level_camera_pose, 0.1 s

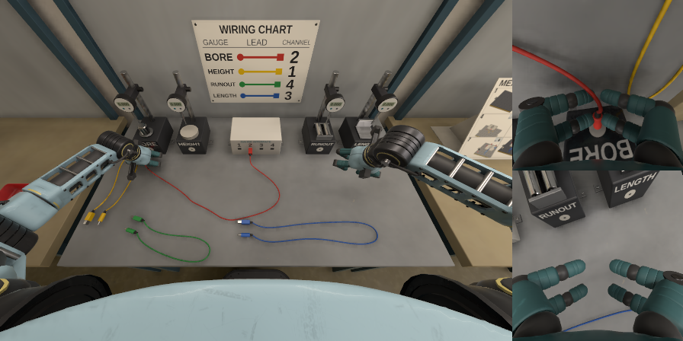R 306 492 334, 8 91 41, 95 6 -30, 26, tips 19 -21 109, 19 21 109, -19 21 109, -19 -21 109. L -434 606 437, -14 90 41, -99 -16 0, 5, tips 19 11 109, 19 -11 109, -19 -12 110, -19 12 110. Base. Head 0 57. Camera 619, 0 84 54, 100 0 0
R577623334508591541595506470026t500500500i500500500m500500500r500500500 L391652359486590541401484500005t500500500i500500500m500500500r500500500 B500500500 E500500

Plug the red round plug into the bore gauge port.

L391651359486590540401484500005m500505497r500494496 E499500
